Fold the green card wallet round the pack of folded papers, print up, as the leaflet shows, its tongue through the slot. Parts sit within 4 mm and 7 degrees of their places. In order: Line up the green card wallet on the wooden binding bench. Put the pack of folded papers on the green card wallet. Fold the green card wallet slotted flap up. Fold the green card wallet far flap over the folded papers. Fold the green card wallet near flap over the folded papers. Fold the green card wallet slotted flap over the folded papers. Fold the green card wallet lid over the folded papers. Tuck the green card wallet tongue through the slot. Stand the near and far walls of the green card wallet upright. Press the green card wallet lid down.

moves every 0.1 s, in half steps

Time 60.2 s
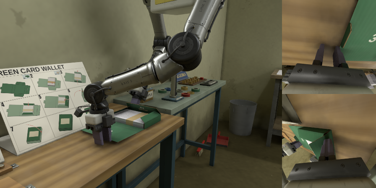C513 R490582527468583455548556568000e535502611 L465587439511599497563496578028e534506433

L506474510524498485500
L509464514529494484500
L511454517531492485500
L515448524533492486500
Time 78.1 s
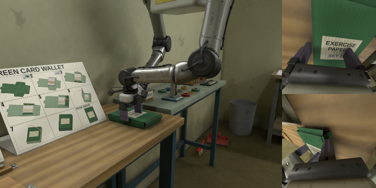C513 R490582527468583455548555568000e534502612 L489581494506600508558490581094e556517450

hold
hold
R501504503
hold
hold
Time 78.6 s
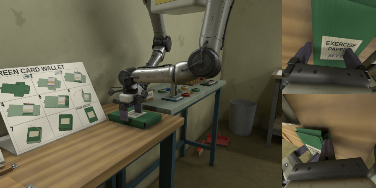C513 R490583528469584455548555568000e534502612 L489581494505600508558490581094e556517450

hold
L500502500500500500500
L500502500503500499500
L500500500
L501498498504500497500
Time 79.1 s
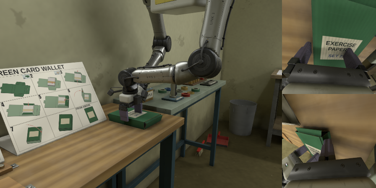C513 R490583528469584455548555568000e534502612 L489581494506599509557489581094e556517450

L498498499504500497500
L498498499504500497500
hold
hold
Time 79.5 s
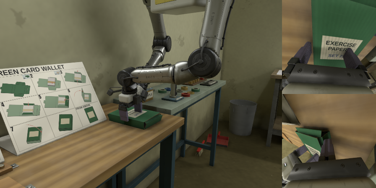C513 R490583528469584455549555568000e534502612 L489581494508599512557486581094e555517450

hold
L500502500500500500500
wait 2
L500502500497500501500
L500504500496500503500
L500504500494500503500
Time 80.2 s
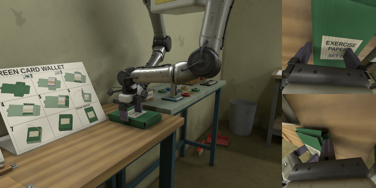C513 R490583528469584455549555568000e534502612 L489581494507599511557487581094e555517450

L500506500493500505500
L500506500493500505500
hold
L500506500496500503500
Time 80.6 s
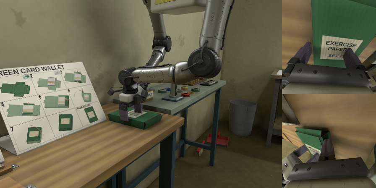C513 R490583528469584455549555568000e534502612 L489581494505600507558491581094e556517450

hold
hold
hold
hold
hold
L502506501
L501506503
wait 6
L501508503
L501510503
hold
L501512503
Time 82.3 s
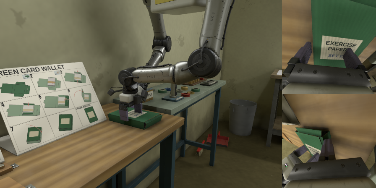C513 R490583527469584455549555568000e534502612 L489581494505600508558491581094e556517450

hold
hold
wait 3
R503500504 L502508501
L500504500
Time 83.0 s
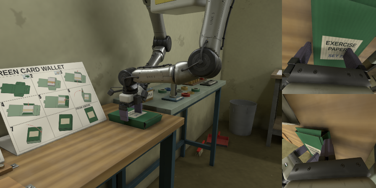C513 R490583528469584455548555568000e534502612 L489581494505600508558491581094e556517450

R503500504 L500504500499498502500
L500502500500498500500
L500502500503500499500
L498500499504500497500
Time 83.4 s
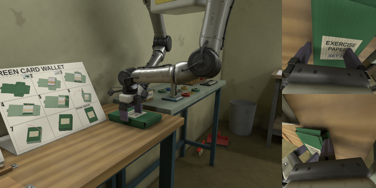C513 R491583528469584455548555568000e534502612 L489581494506599510558489581094e556517450

L498498499504500497500
L500498500504500497500
L500498500
hold
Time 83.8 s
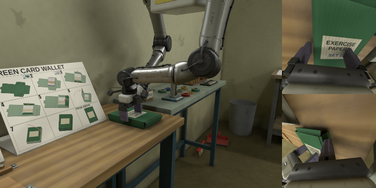C513 R491583528469584455549555568000e534501612 L489581493508599511557486581094e555517450

hold
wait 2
L478500516
L456500531
L443498540
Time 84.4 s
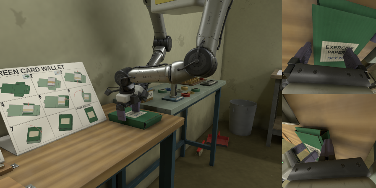C513 R491583528469584455548555568000e534501612 L485581497508599511557486581094e551517453

L450500535
R501500498 L472500523497500501500
R497500496 L493502514495500504500
L505502507
